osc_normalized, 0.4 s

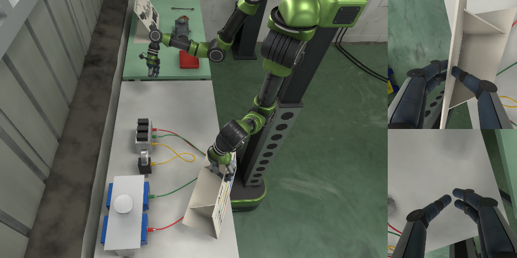R 569 -274 1019, 0 0 -100, -41 -91 0, 3, tips 0 -10 146, 12 9 147, -12 10 147. L 258 470 1131, -25 30 -92, 89 -32 -34, 0, tips 0 5 143, 12 -9 146, -12 -9 146. Base. Camera 447 934 2057, -7 -61 -79, -100 6 4

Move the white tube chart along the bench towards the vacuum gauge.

[0.000, -0.002, 0.000, 0.000, 0.000, 0.000, 0.96, 0.000, 0.000, 0.000, 0.000, 0.000, 0.000, 0.000, 0.000, 0.000, 0.153, -0.458, 0.004, 0.006, 0.016, 0.149, 1.00, 0.000, 0.000, 0.000, 0.000, 0.000, 0.000, 0.000, 0.000, 0.000, 0.000, 0.000, 0.000]
